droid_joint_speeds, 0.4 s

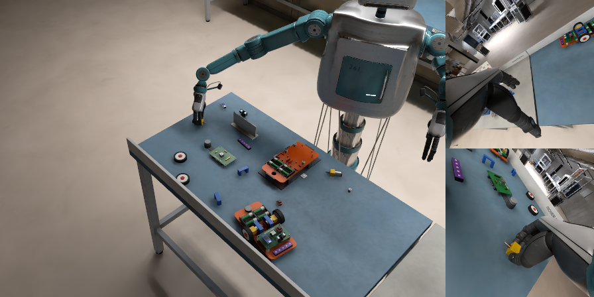R joints 0 58 8 40 106 -51 -75, 318 -682 22, 3 0 -100, 100 9 3, 19, tips 16 29 124, 24 63 125, 7 63 125. L joints 45 38 -15 122 41 -110 32, 467 279 327, 0 0 -100, -100 0 0, 96, tips 15 12 123, 21 -106 124, 4 -106 125. Torso joints 430. Base. Camera 1770 42 1389, -67 -28 -69, -38 92 0

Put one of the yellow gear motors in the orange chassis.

[-0.29, 0.09, 0.11, 0.32, 0.02, 0.07, 0.24, 0.97, 0.004, 0.035, -0.016, -0.003, -0.022, -0.007, -0.001, -0.017, -0.007, 0.00, 0.00, 0.00, 0.00, 0.00, 0.00, 0.00, 0.00, 0.000, 0.000, 0.000, 0.000, 0.000, 0.000, 0.000, 0.000, 0.000, 0.000, 0.000, 0.000, 0.000]
